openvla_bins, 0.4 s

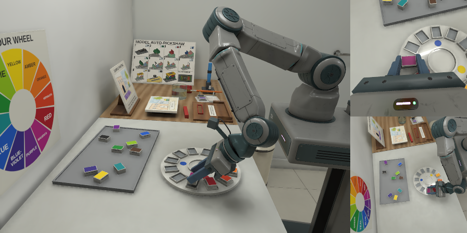R 54 163 715, -68 56 47, 31 -37 88, 36. Base. Camera 463, 4 -93 -37

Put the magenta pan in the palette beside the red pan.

128 135 130 131 129 127 74 128 128 128
